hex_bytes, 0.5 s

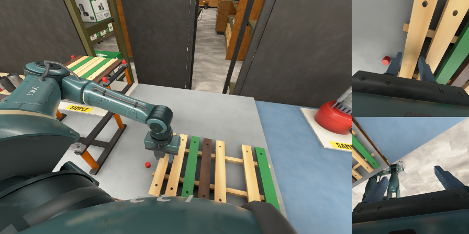R 477 260 -8, 0 100 0, 87 0 -49, 110. L -43 486 273, 0 100 0, 98 0 -22, 40. Base. Head 30 45. Camera 520, 0 70 71, 100 0 0

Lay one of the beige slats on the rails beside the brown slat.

8008008008008008000007FF800804800800800FFF800800800800800
